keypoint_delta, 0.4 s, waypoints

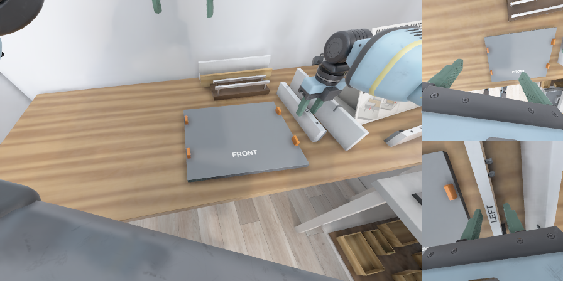R 329 384 421, 0 100 0, 98 0 21, 42. L -62 107 448, 0 100 0, 98 0 -22, 110. Base. Head 13 53. Camera 439, 0 79 61, 100 0 0

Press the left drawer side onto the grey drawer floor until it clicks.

R500521500499500500499500500 L500500500
